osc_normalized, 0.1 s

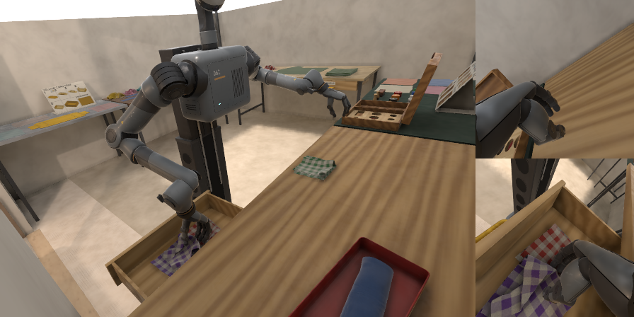R 176 -368 729, 0 -39 -92, 2 92 -39, 41, tips 17 18 124, 26 75 124, 6 75 124, -15 75 121. L 410 472 963, 21 3 -98, -96 -19 -21, 28, tips 17 -25 124, 26 -69 125, 6 -69 125, -15 -69 121. Base. Camera 749 -716 1379, -58 66 -47, 78 61 -11

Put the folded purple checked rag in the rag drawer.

[0.002, 0.005, 0.005, 0.014, -0.004, 0.000, 0.15, 0.000, 0.000, 0.000, 0.000, 0.000, 0.000, 0.000, 0.000, 0.000, 0.000, 0.000, 0.000, 0.000, 0.000, 0.000, 0.000, 0.000, 0.000, 0.42, 0.000, 0.000, 0.000, 0.000, 0.000, 0.000, 0.000, 0.000, 0.000, 0.000, 0.000, 0.000, 0.000, 0.000, 0.000]
